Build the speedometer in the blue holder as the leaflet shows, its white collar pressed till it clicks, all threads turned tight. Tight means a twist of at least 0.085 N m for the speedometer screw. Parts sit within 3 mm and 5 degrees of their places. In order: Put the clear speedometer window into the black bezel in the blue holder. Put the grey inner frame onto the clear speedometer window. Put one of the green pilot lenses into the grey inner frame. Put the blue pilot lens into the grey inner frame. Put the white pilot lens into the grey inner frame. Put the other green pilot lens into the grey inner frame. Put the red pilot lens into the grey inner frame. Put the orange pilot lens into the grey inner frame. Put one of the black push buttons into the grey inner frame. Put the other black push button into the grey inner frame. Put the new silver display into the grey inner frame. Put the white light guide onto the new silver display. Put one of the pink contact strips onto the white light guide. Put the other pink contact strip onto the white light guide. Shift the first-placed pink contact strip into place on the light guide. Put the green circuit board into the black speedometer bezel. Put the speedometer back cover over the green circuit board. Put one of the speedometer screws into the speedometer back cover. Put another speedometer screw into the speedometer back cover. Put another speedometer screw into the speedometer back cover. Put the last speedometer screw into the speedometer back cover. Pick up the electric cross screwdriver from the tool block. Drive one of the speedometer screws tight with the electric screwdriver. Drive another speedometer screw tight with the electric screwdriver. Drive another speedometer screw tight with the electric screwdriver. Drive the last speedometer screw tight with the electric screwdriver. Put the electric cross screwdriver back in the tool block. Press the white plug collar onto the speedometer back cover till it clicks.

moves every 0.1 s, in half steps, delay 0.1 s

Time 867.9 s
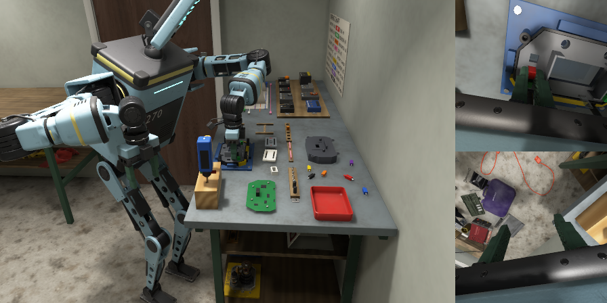C526 R434630464500600500565500576070e358585450 L500656546499600500511500599011e530579613

L500506500
hold
hold
L500500500
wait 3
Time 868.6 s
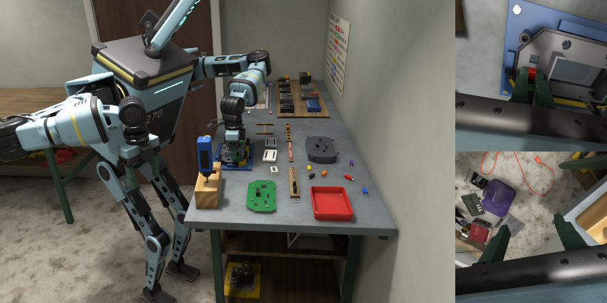C526 R434630465500600500565500576070e358585450 L500657546499600500511500599011e530580613

L500500500500500500510
L500500500500500500507
hold
hold
L500498500
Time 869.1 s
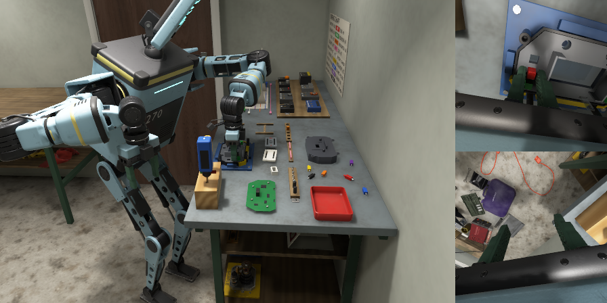C526 R434630465500600500565500576070e358585450 L500657546499600500511500599018e530580613

L500480500
L502456502
L512446514
L524448530500500500506
